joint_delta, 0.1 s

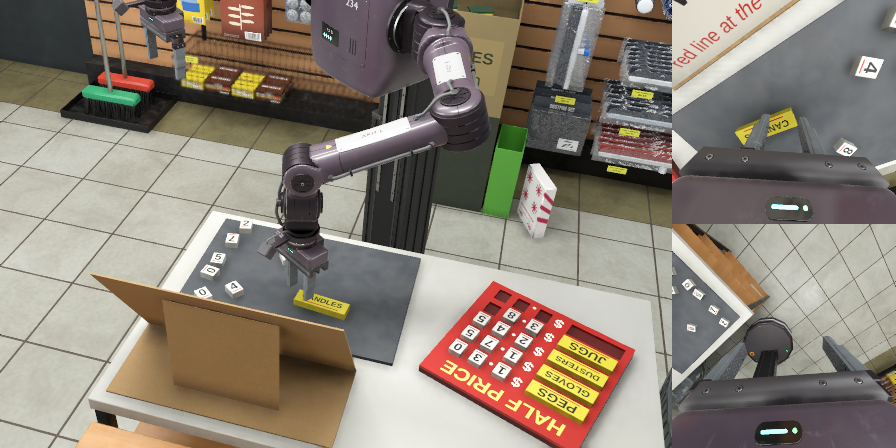R joints -39 143 53 107 -77 36 150, 463 -202 331, 0 0 -100, 0 -100 0, 110. L joints 89 56 -108 93 -71 -2 -52, 482 315 63, 0 0 -100, 2 -100 0, 41. Torso joints 775. Base. Camera 1156 1171 1084, -52 -59 -62, -77 63 5

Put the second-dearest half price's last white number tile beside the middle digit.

R500499500501500500500500 L491386514396495522496500 B500500500
